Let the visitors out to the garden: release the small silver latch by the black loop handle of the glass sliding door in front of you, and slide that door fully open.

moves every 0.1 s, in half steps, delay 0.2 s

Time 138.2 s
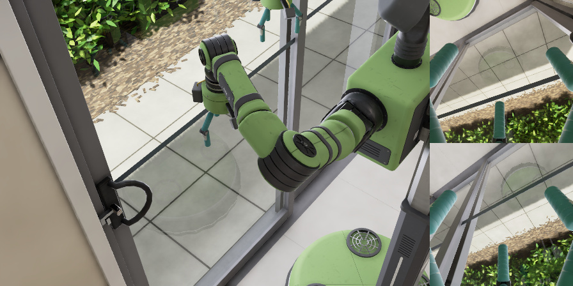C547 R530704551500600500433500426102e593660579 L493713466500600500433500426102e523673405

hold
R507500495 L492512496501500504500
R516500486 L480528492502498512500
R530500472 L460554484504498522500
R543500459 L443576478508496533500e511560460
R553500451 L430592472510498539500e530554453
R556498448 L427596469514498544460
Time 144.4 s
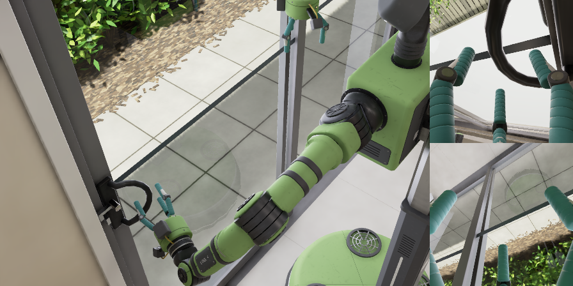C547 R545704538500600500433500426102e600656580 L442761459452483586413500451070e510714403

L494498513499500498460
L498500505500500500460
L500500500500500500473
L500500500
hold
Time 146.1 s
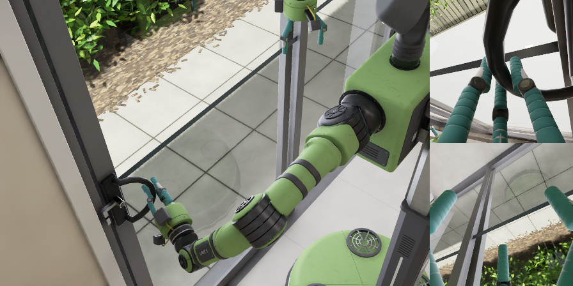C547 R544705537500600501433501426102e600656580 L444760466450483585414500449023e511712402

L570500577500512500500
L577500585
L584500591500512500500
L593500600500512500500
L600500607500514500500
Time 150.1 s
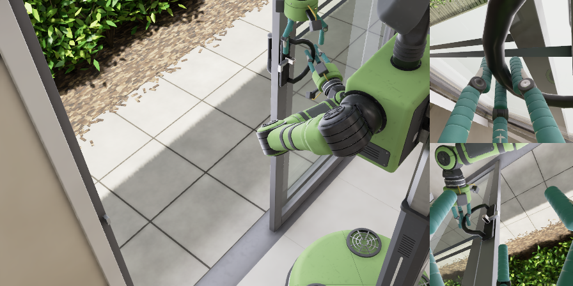C547 R544704536500600501433501426102e600656580 L565760599472482594404500471023e528760504

hold
L516502515498508501540
L504502501498508501540e478492491
L505504483498508501540
L500508458498502501531
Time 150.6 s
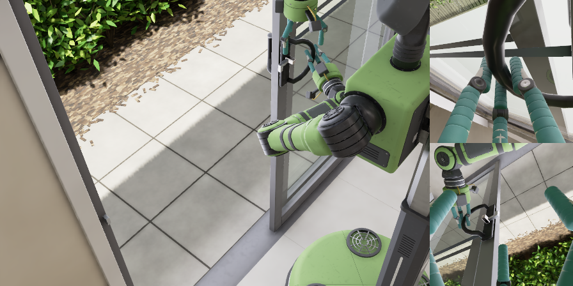C547 R544704536500600501433501426102e600656580 L566760599474483595404500473031e527760503

L509510425
L517514405
L527518397e491528452
L530518400e494526453
L527516414
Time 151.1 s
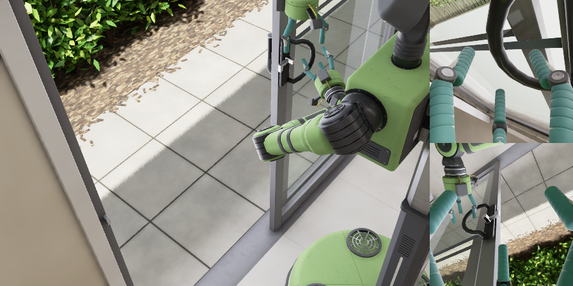C547 R545704537500600500433500426102e600656580 L568762587475484596403500475070e523763495

L516512431
L508506457
hold
hold
hold
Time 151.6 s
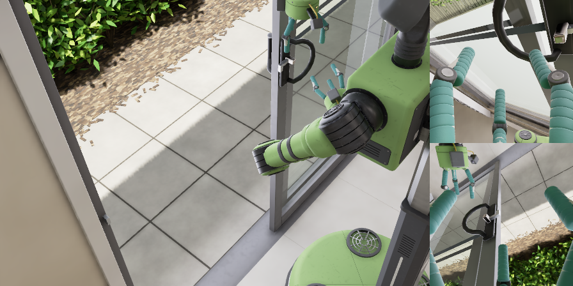C547 R545704537500600500433500426102e600656580 L573765571475484596403500475070e523767489

hold
L500500500
hold
hold
hold
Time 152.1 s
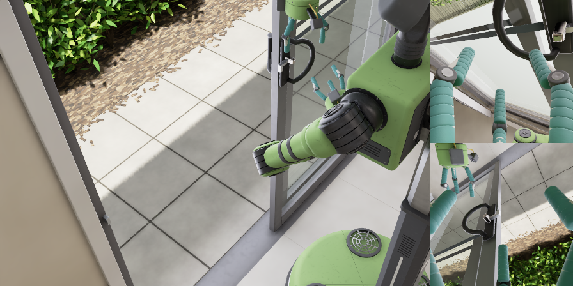C547 R545704538500600500433500426102e600656580 L573765571475484595403500475070e523767489

hold
hold
hold
hold
hold
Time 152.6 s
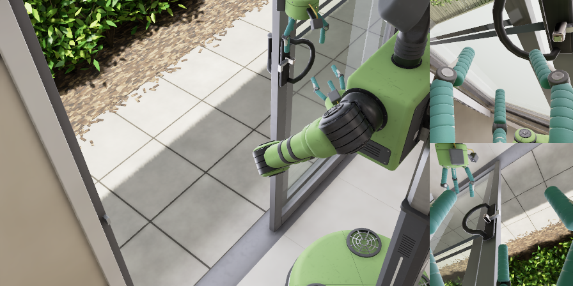C547 R545704538500600500433500426102e600656580 L573765571475484595403500475070e523767489

hold
hold
hold
hold
hold
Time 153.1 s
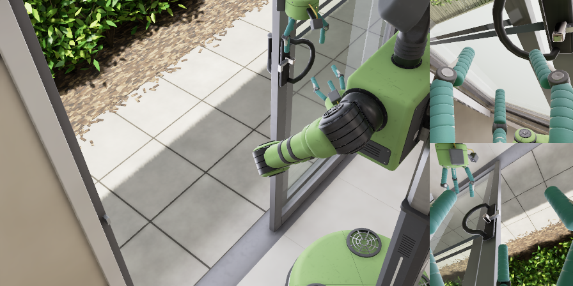C547 R545704538500600500433500426102e600656580 L573765571475484595403500475070e523767489

done
